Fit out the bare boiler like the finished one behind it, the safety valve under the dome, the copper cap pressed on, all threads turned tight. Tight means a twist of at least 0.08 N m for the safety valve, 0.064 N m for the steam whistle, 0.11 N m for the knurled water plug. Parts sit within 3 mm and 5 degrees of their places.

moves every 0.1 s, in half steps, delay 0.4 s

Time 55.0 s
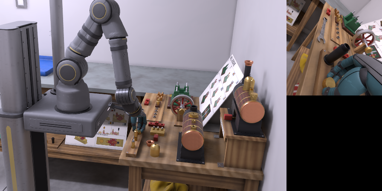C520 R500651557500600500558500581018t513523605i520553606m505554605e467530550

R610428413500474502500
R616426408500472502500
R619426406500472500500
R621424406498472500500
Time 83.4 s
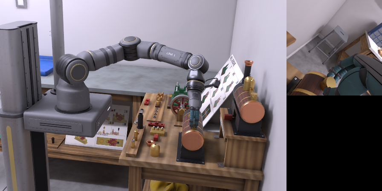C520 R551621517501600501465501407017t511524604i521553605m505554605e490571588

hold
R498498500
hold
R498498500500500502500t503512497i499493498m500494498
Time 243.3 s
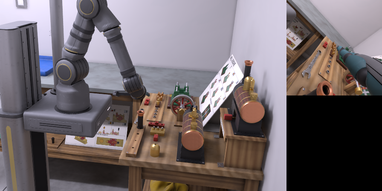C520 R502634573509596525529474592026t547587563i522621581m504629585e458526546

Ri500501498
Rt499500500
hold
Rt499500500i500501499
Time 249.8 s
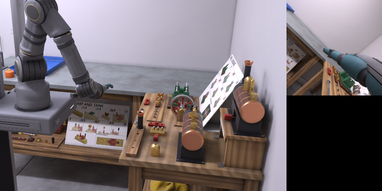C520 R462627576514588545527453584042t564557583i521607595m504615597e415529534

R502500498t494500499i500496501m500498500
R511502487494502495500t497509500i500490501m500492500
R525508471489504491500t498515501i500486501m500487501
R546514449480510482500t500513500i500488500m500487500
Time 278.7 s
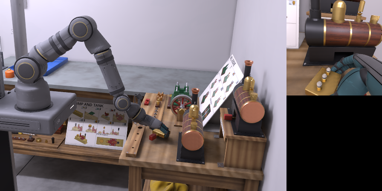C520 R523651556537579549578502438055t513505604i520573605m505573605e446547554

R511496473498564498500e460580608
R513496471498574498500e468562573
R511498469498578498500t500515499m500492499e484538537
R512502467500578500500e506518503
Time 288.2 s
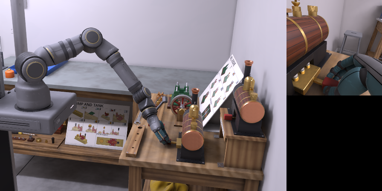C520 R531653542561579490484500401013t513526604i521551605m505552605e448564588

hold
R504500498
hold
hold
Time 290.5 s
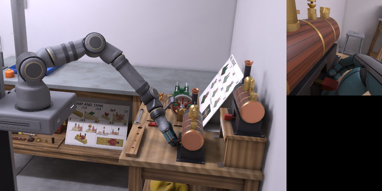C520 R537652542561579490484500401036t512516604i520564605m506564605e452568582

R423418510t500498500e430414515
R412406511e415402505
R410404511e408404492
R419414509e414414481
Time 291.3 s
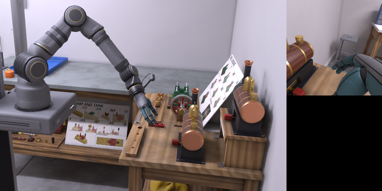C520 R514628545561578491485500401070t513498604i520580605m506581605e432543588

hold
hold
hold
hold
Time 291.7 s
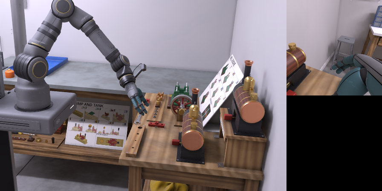C520 R506620546561579491485500401070t513498604i520580605m506581605e421534584

hold
hold
hold
hold
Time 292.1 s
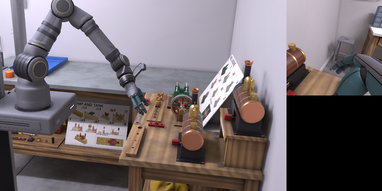C520 R506620546561579491485500401070t513498604i520580605m506581605e421533584

hold
hold
hold
hold
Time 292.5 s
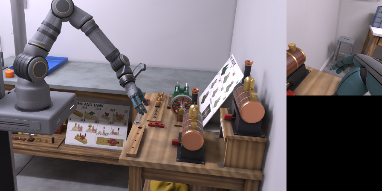C520 R506620546561579491485500401070t513498604i520580605m506581605e421533584

done
